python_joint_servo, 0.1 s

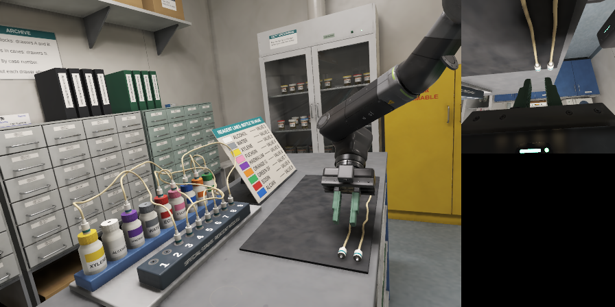R joints 26 30 87 42 89 53, 442 -75 70, 0 74 -67, -100 0 0, 24. Torso joints 339. Base. Camera 331 519 356, 53 -82 -19, -85 -52 -13
arm.servo_j([0.454, 0.520, 1.524, 0.728, 1.557, 0.924])
arm.gripper.move(0.024)
torso.move(0.339)
base.move(0.000, 0.000, 0.000)

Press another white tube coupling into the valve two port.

arm.servo_j([0.444, 0.520, 1.531, 0.733, 1.546, 0.926])
